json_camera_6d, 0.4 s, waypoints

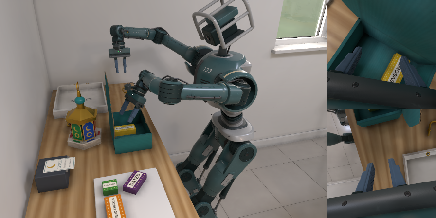R -232 -211 1476, 5 96 28, -96 13 -25, 30. L -179 33 1283, -48 87 9, -56 -39 73, 78. Base. Camera 754, 0 -89 -45
{"right": {"position": [-0.232, -0.211, 1.476], "rotation": [0.276, 0.260, -0.925, -0.960, 0.126, -0.251], "gripper": 0.030}, "left": {"position": [-0.179, 0.033, 1.283], "rotation": [-0.674, -0.299, -0.675, -0.560, -0.389, 0.732], "gripper": 0.078}, "base": [0.000, 0.000, 0.000]}

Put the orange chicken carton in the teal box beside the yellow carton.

{"right": {"position": [-0.232, -0.211, 1.475], "rotation": [0.276, 0.260, -0.925, -0.960, 0.126, -0.251], "gripper": 0.030}, "left": {"position": [-0.137, 0.104, 1.148], "rotation": [-0.448, -0.176, -0.877, -0.837, -0.262, 0.480], "gripper": 0.078}, "base": [0.000, 0.000, 0.000]}
